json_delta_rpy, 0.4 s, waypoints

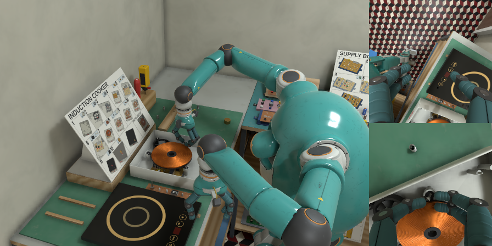R 441 -221 58, -4 3 -100, -83 56 6, 14, tips 0 -16 129, 12 15 131, -12 14 130. L 341 292 198, -1 0 -100, 98 18 -1, 78, tips 0 48 146, 12 -47 147, -12 -47 147. Base. Camera 366 1004 976, 5 -83 -55, -100 -7 1

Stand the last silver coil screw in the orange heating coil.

{"right": {"position": {"x": 0.0, "y": 0.0, "z": 9.0}, "thumb": {"thumb_x": 0.0, "thumb_y": -0.2, "thumb_z": 0.0}, "index": {"index_x": 0.0, "index_y": 0.2, "index_z": -0.1}, "middle": {"middle_x": 0.0, "middle_y": 0.6, "middle_z": 0.3}}, "left": {"position": {"x": 0.0, "y": 0.0, "z": -0.1}, "rotation": {"roll": 0.1, "pitch": 0.1, "yaw": 0.1}, "thumb": {"thumb_x": 0.0, "thumb_y": 0.4, "thumb_z": 0.0}, "index": {"index_x": 0.0, "index_y": -0.4, "index_z": 0.0}, "middle": {"middle_x": 0.0, "middle_y": -1.2, "middle_z": -0.1}}}
